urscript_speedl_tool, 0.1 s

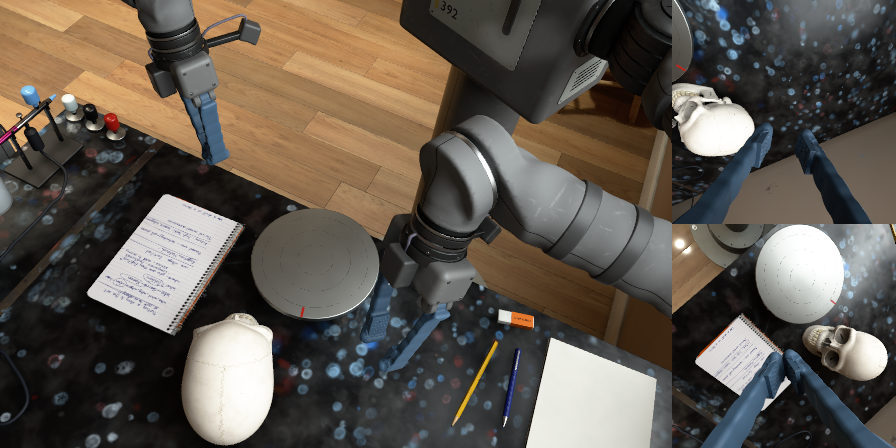R -141 626 550, 18 97 -18, 53 -25 -81, 0. L 89 633 266, -23 92 -32, 43 -20 -88, 27. Camera 1663, 4 82 57, 100 -5 0

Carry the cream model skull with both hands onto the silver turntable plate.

speedl(in_tool([-0.215, 0.065, 0.088, -0.51, 0.01, 0.45]), a=5) # right
rq_move(255) # right
speedl(in_tool([-0.006, -0.093, 0.095, -0.25, -0.73, 0.78]), a=5) # left
rq_move(255) # left
